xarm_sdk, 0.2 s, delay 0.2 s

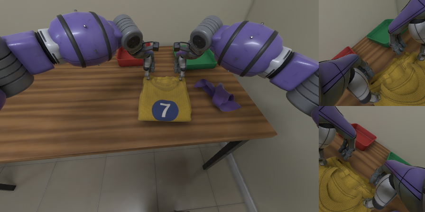R 647 -89 88, -9 6 -99, 98 17 -8, 42, tips 15 18 124, 21 76 126, 4 76 125, -13 76 122. L 650 43 89, -9 -6 -99, -98 21 7, 44, tips 15 -18 124, 21 -76 126, 4 -77 125, -13 -77 122. Base. Head 0 52. Camera 185 0 437, 62 0 -78, 0 -100 0
right.set_servo_cartesian([647.0, -88.6, 88.0, -175.5, -4.4, 99.6])
right.set_gripper_position(374)
right.move_thumb(15.1, 18.5, 124.4)
right.move_index(21.3, 75.7, 125.7)
right.move_middle(3.7, 75.6, 125.4)
right.move_ring(-12.6, 76.2, 121.9)
left.set_servo_cartesian([650.3, 43.1, 88.9, 175.8, -4.5, -101.6])
left.set_gripper_position(389)
left.move_thumb(14.5, -17.8, 124.5)
left.move_index(21.2, -76.4, 125.6)
left.move_middle(3.8, -77.0, 125.3)
left.move_ring(-12.6, -76.8, 121.6)
base.move(0.0, 0.0, 0.0)
head.move(0.0, 51.7)

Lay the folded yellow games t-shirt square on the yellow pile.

right.set_servo_cartesian([661.5, -88.8, 88.6, -180.1, -4.1, 99.9])
right.set_gripper_position(478)
right.move_thumb(15.0, 10.4, 124.4)
right.move_index(21.3, 83.0, 125.2)
right.move_middle(3.7, 83.5, 125.4)
right.move_ring(-12.6, 84.0, 122.0)
left.set_servo_cartesian([664.5, 42.6, 89.2, 180.4, -3.9, -102.0])
left.set_gripper_position(489)
left.move_thumb(15.5, -9.7, 124.5)
left.move_index(21.2, -83.8, 125.1)
left.move_middle(3.8, -83.7, 125.3)
left.move_ring(-12.7, -84.7, 121.6)
head.move(-0.1, 51.7)
